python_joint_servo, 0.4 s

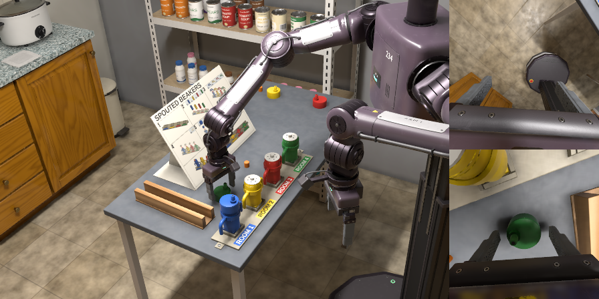R joints 78 14 -126 48 -52 15 7, 584 -187 34, 0 0 -100, 81 59 0, 84. L joints 143 76 -141 133 -83 9 142, 342 312 298, 0 0 -100, 0 -100 0, 110. Torso joints 891. Base. Camera 656 1202 1183, -6 -81 -58, -99 12 -8
right.servo_j([1.366, 0.239, -2.201, 0.836, -0.913, 0.268, 0.124])
right.gripper.move(0.084)
left.servo_j([2.502, 1.320, -2.457, 2.322, -1.452, 0.165, 2.487])
left.gripper.move(0.110)
torso.move(0.891)
base.move(0.000, 0.000, 0.000)

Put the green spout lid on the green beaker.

right.servo_j([1.299, 0.212, -2.151, 0.742, -0.924, 0.246, 0.050])
left.servo_j([2.503, 1.320, -2.457, 2.322, -1.454, 0.166, 2.487])
